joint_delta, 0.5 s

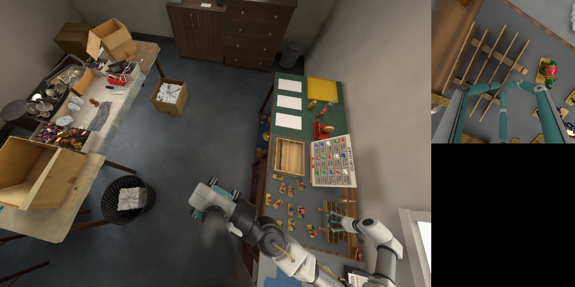R joints 103 102 -124 78 -88 68 49, 292 -689 66, -1 0 -100, -30 95 1, 15, tips 0 -14 199, 12 7 200, -12 7 199. Torso joints 394. Base. Head 30 69. Camera 36 15 1134, 31 19 -93, 50 -87 -1

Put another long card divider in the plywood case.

R452479494489527449500500t500501500i500501500m500500500 B500500500
